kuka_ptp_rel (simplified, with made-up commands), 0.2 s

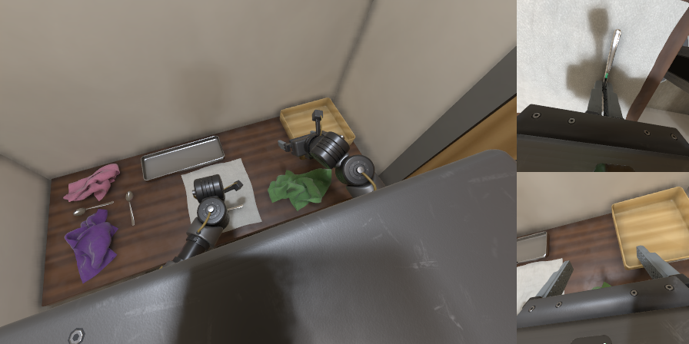R joints -8 19 -5 119 -16 -63 33, 493 -300 188, 72 0 -70, -1 -100 0, 110. L joints 8 -8 -43 79 38 -90 94, 391 22 27, 0 0 -100, -100 1 0, 5. Torso joints 945. Base. Camera 110 -22 821, 43 -16 -89, -34 -94 0

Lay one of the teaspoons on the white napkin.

R: PTP_REL {A1 0.02, A2 -0.02, A3 -0.03, A4 -0.01, A5 0.05, A6 -0.02, A7 -0.05}
L: PTP_REL {A1 -0.02, A2 -0.14, A3 0.25, A4 -0.66, A5 -0.14, A6 0.62, A7 -0.07}
L: GRIP(1.6)
